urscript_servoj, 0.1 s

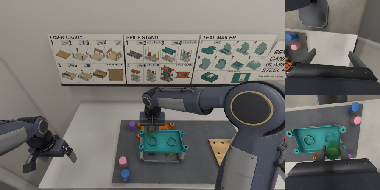R joints -25 34 3 99 -23 59 42, 434 -41 222, 0 1 -100, 0 100 1, 41. L joints -9 -1 -30 124 -25 52 -7, 298 348 217, 0 0 -100, 0 100 0, 110. Torso joints 585. Base. Head 0 41. Camera 56 0 787, 75 0 -66, 0 -100 0
servoj([-0.4398, 0.5991, 0.0555, 1.7192, -0.3970, 1.0238, 0.7289]) # right
rq_move(160) # right
servoj([-0.1551, -0.0206, -0.5280, 2.1672, -0.4307, 0.9069, -0.1196]) # left
rq_move(0) # left
set_torso([0.585])
set_base([0.000, 0.000, 0.0000])
set_head([0.0008, 0.7160])

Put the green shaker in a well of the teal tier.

servoj([-0.4168, 0.6120, 0.0362, 1.7861, -0.4182, 0.9398, 0.7288]) # right
rq_move(252) # right
servoj([-0.1553, -0.0204, -0.5278, 2.1676, -0.4318, 0.9063, -0.1186]) # left
set_base([0.000, 0.000, -0.0001])
set_head([-0.0019, 0.7172])
